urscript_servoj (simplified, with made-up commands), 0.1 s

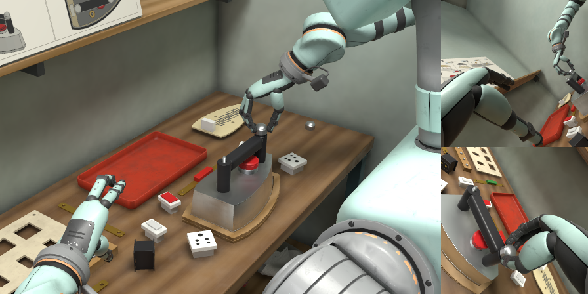R joints 131 101 -124 131 -112 44 -158, 460 -269 141, 0 0 -100, 89 45 0, 16, tips 11 25 104, 20 52 105, 5 55 105. L joints 30 79 -32 125 11 23 49, 447 138 166, 34 -78 -53, -22 48 -85, 81, tips 13 10 103, 18 -89 104, 3 -90 105. Torso joints 174. Base. Camera -43 596 650, 50 -72 -49, -82 -58 3
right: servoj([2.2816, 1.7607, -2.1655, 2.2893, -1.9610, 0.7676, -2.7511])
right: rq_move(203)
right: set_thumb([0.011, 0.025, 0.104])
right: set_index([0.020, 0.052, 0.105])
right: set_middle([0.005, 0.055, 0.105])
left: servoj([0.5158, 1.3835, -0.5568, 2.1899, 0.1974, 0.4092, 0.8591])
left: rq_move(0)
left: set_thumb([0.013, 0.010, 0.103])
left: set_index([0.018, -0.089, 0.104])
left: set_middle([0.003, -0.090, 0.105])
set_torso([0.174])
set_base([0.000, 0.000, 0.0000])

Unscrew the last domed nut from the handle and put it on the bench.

right: servoj([2.2829, 1.7287, -2.1286, 2.3579, -2.2354, 0.9633, -2.3430])
right: rq_move(199)
right: set_thumb([0.011, 0.024, 0.104])
right: set_index([0.020, 0.053, 0.105])
left: servoj([0.5145, 1.3836, -0.5560, 2.1902, 0.1975, 0.4096, 0.8584])
set_base([0.000, 0.000, 0.0001])
